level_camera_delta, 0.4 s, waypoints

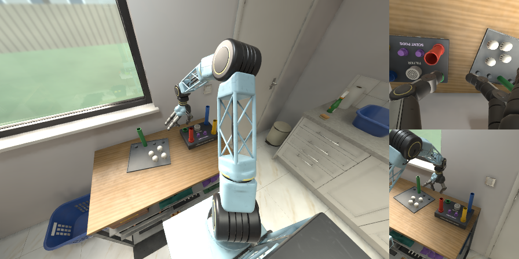R -91 666 761, -6 100 -2, -89 -6 -44, 49, tips 0 -37 176, 30 124 158, 0 35 178, -30 125 157. Base. Camera 938, 0 69 72, 100 0 0

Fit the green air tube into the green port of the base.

R338499499500502501499t500500499i500501499m500500500r500500500 B500500500
